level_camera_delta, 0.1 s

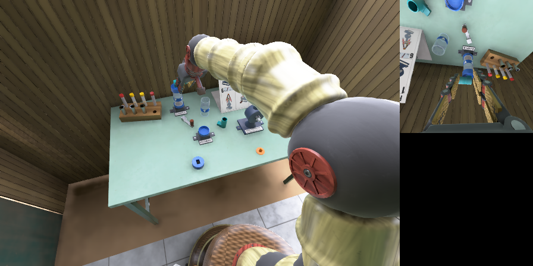R -63 473 595, -25 83 51, -89 1 -46, 37. Base. Camera 714, 0 81 58, 100 0 0

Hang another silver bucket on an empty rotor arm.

R447515503498487499500
